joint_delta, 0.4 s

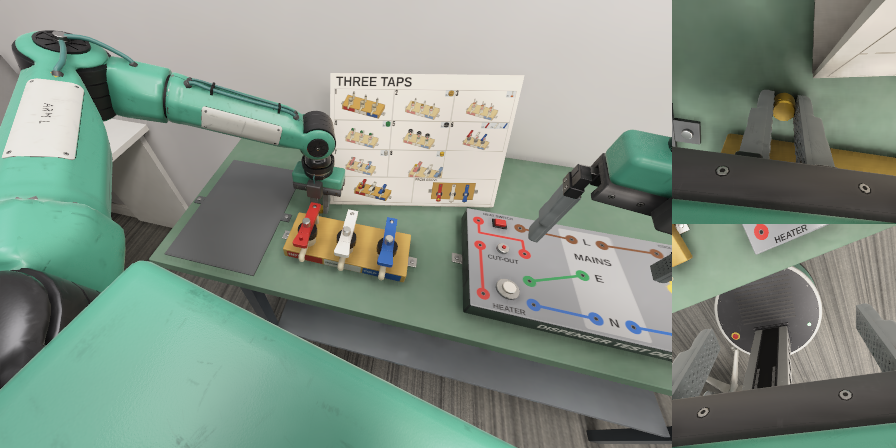R joints 114 45 -84 127 -63 97 -95, 395 -155 288, 0 0 -100, 0 -100 0, 110. L joints 99 51 -117 111 88 -69 70, 529 267 12, -1 0 -100, 19 -98 0, 17. Torso joints 616. Base. Head 25 52. Camera 123 32 546, 55 26 -79, 43 -90 0

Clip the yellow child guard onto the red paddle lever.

R499500500501499499500500 L557515517522548452477492 T501 B500500500
